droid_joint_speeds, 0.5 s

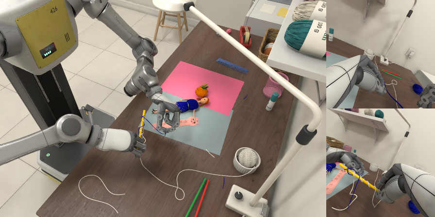R joints 44 71 -63 127 18 -39 82, 620 -187 128, 24 34 -91, 92 23 33, 3, tips 17 41 134, 25 60 135, 7 61 135, -11 56 132. L joints 37 22 -53 106 -2 -55 121, 670 -74 107, 30 -81 -50, -94 -34 0, 0, tips 19 -46 121, 20 -56 122, 7 -48 68, -11 -47 60. Torso joints 626. Camera 904 -530 833, -31 58 -76, 88 48 0

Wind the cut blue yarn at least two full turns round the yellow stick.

[0.00, 0.00, 0.00, 0.00, 0.01, 0.00, 0.00, 1.00, 0.000, 0.000, 0.000, 0.000, 0.000, 0.000, 0.000, 0.000, 0.000, 0.000, 0.000, 0.000, -0.34, 0.02, -0.13, 0.23, -0.34, -0.02, 0.07, 1.00, 0.000, 0.000, 0.000, 0.000, 0.000, 0.000, 0.000, 0.000, 0.000, 0.000, 0.000, 0.000, -0.002]
